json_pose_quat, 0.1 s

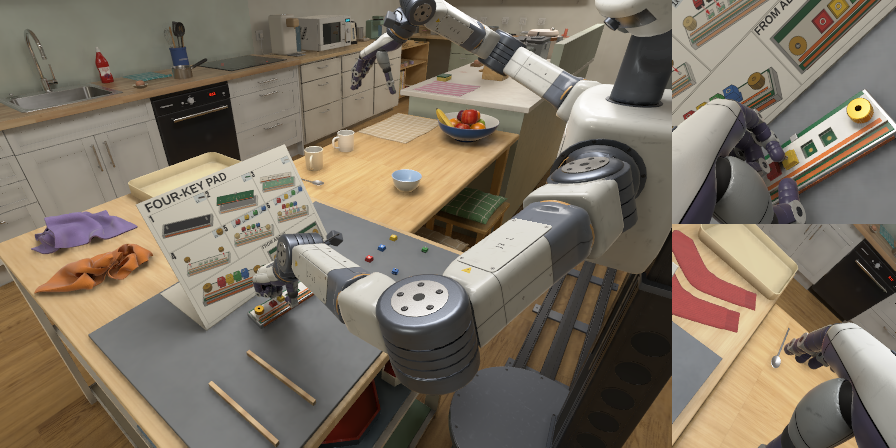R 615 -108 402, 0 0 -100, 100 0 0, 96, tips 15 -12 123, 21 106 124, 4 106 125, -13 107 122, -28 104 102. L 563 378 40, 0 0 -100, -97 22 0, 8, tips 18 -30 106, 18 -63 108, 6 -43 73, -10 -40 65, -22 -40 59. Base. Camera 99 828 633, 49 -70 -53, -83 -56 -3
{"right": {"position": [0.615, -0.108, 0.402], "rotation": [0.000, -0.707, -0.707, 0.000], "gripper": 0.096, "thumb": [0.015, -0.012, 0.123], "index": [0.021, 0.106, 0.124], "middle": [0.004, 0.106, 0.125], "ring": [-0.013, 0.107, 0.122], "little": [-0.028, 0.104, 0.102]}, "left": {"position": [0.563, 0.378, 0.040], "rotation": [0.001, -0.623, 0.782, 0.001], "gripper": 0.008, "thumb": [0.018, -0.030, 0.106], "index": [0.018, -0.063, 0.108], "middle": [0.006, -0.043, 0.073], "ring": [-0.010, -0.040, 0.065], "little": [-0.022, -0.040, 0.059]}, "base": [0.000, 0.000, 0.000]}

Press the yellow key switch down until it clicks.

{"right": {"position": [0.616, -0.108, 0.402]}, "left": {"position": [0.560, 0.380, 0.032], "rotation": [-0.001, -0.623, 0.782, 0.001], "thumb": [0.018, -0.030, 0.107], "middle": [0.006, -0.044, 0.074], "ring": [-0.010, -0.040, 0.066], "little": [-0.021, -0.040, 0.059]}}
